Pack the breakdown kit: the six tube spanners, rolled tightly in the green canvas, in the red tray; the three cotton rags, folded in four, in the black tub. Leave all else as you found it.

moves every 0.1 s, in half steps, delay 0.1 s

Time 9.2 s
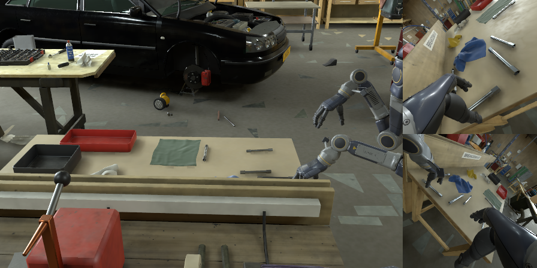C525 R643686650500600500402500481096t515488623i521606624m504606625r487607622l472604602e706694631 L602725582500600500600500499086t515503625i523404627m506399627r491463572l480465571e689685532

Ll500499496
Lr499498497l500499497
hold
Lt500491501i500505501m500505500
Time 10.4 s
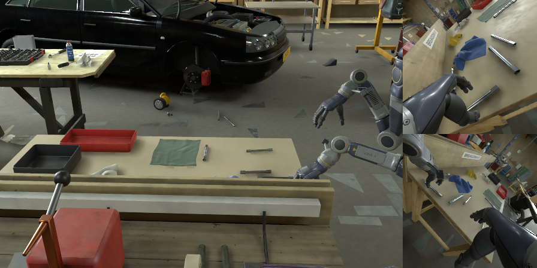C525 R643686650500600500402500481096t515488623i521606624m504606625r487607622l472604602e706694631 L602727582500600500600500501045t515481624i524421626m506420626r490460566l479461560e689685532

L501506499500498500500t500498500i500505500m500505500
L503506497t500501500m500501500
L504506498500498500500t500494499i499506499m500505499r500500499l500500499
L504506498500496500500t500500499i500501500m501501500r500499500l500501500
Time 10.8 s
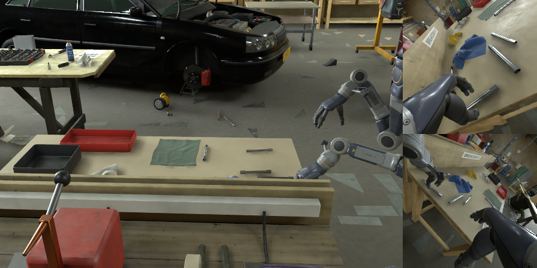C525 R643686650500600500402500481096t515488623i521606624m504606625r487607622l472604602e706694631 L602729582500600500600500502038t515481624i524428626m506426626r490460566l479461560e690685532

L503506500t500499500i500499500
L501506499m500499500r500500501
L501506499500498500500
L501506499
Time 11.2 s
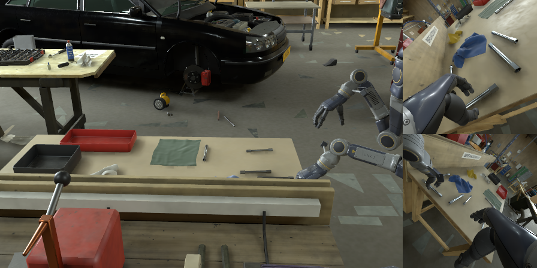C525 R643686650500600500402500481096t515488623i521606624m504606625r487607622l472604602e706694631 L602731582500600500600500504036t515479624i524428626m506428625r490460566l479461560e690685533

L503506500501498501500
L501506499
L503506497500498500500
L503506497
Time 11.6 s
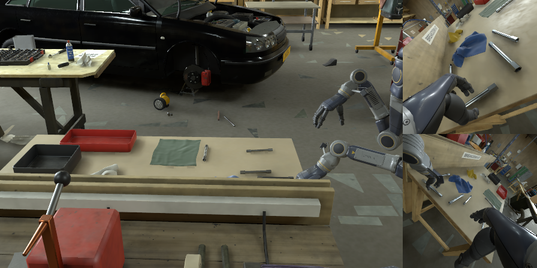C525 R643686650500600500402500481096t515488623i521606624m504606625r487607622l472604602e706694631 L602732582500600501600500505036t515479624i524428626m506427625r490460566l479461560e690685533

hold
L503502500
hold
hold
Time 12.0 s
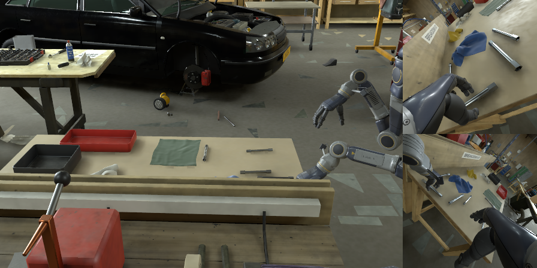C525 R643686650500600500402500481096t515488623i521606624m504606625r487607622l472604602e706694631 L602734582500600500600500506036t515479624i524428626m506427625r490460566l479461560e690685533

hold
L501498499500498500500
L501500499
L501502499
L501502499
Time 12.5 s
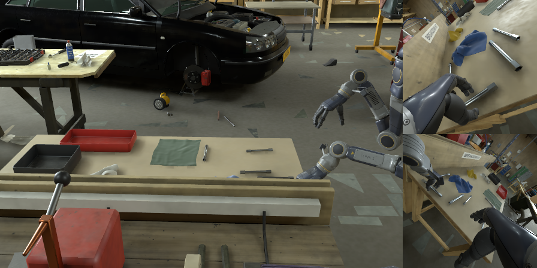C525 R643686650500600500402500481096t515488623i521606624m504606625r487607622l472604602e706694631 L602734582500600500600500507036t515479624i524428626m506427625r490460566l479461560e690685533

L501502499
L503502497499500501500
L503504497
L501504499
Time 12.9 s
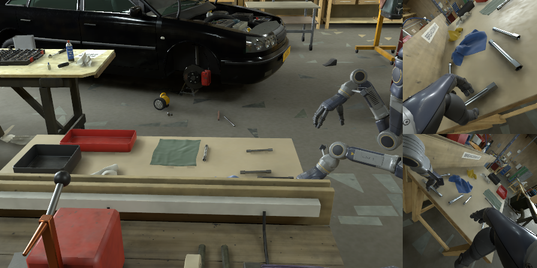C525 R643686650500600500402500481096t515488623i521606624m504606625r487607622l472604602e706694631 L602734582500600500600500507036t515479624i524428626m506427625r490460566l479461560e690685533

L501498499
hold
hold
hold
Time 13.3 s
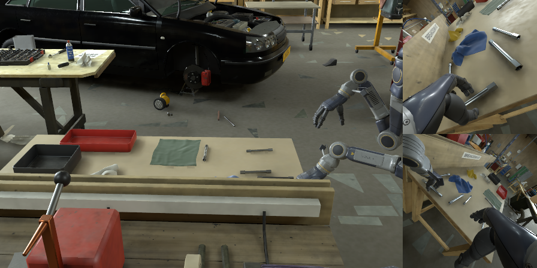C525 R643686650500600500402500481096t515488623i521606624m504606625r487607622l472604602e706694631 L602734582500600500600500507036t515479624i524428626m506427625r490460566l479461560e689685533

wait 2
Lt500499500i500501500m500501500
Lt500495500i500506500m500505500
hold
Lt500495500i500506500m500505500
Lt500496500i500506500m500505500
